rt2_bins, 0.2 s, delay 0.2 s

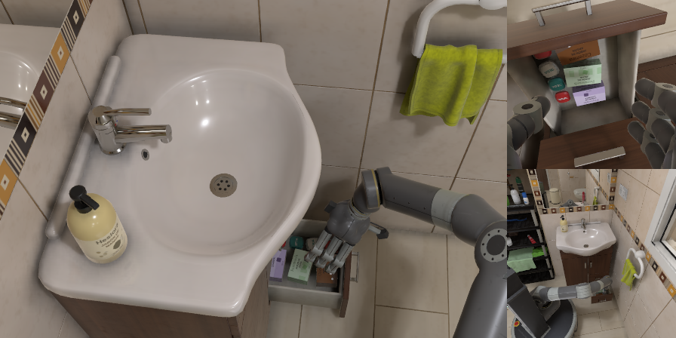R 589 -257 261, 19 33 -93, -53 83 19, 101, tips 0 -63 176, 30 60 178, 0 61 178, -30 61 178. Camera 94 256 1709, 46 -29 -84, -59 -80 -5

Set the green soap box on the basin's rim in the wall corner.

0 135 136 119 110 126 141 86 128 128 128 128 128 128 128 128 128 128 128 128
